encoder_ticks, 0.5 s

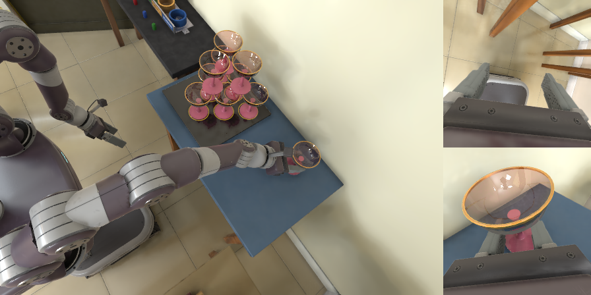R joints 6 50 22 53 69 -23 123, 758 -346 836, 78 -46 -42, -50 -86 0, 44. L joints 14 9 73 111 -40 -41 -149, 304 154 628, 40 -33 -85, 6 -92 39, 94. Torso joints 522. Base. Camera 367 -372 1515, 28 27 -92, 82 -56 9
2118,2622,2302,2648,2837,1783,3448,44,2211,2148,2882,3315,1590,1584,355,94,522,0,0,2048

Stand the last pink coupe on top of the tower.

2120,2620,2305,2648,2831,1790,3450,6,2211,2148,2882,3315,1590,1584,355,94,522,0,0,2048
